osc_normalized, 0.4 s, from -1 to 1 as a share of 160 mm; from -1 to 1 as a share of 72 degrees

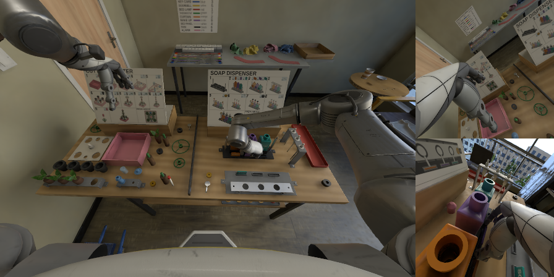R 563 -232 43, 20 0 -98, -6 -100 -1, 45, tips 12 9 134, 16 93 135, 7 47 80, -11 44 71. L 538 286 425, 0 0 -100, -100 0 0, 104, tips 9 10 133, 25 -112 135, 6 -113 135, -11 -113 131. Base. Head 0 50. Camera 133 1 687, 64 0 -77, 0 -100 0

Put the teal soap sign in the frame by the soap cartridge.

[-0.187, 0.106, 0.256, 0.001, -0.007, 0.000, 0.14, 0.000, 0.000, 0.000, 0.000, 0.000, 0.000, 0.000, 0.000, 0.000, 0.000, 0.000, 0.000, 0.000, 0.000, 0.000, 0.000, 0.000, 0.000, -1.00, 0.000, 0.000, 0.000, 0.000, 0.000, 0.000, 0.000, 0.000, 0.000, 0.000, 0.000, 0.000, 0.000, 0.000, 0.000, 0.000, 0.000]
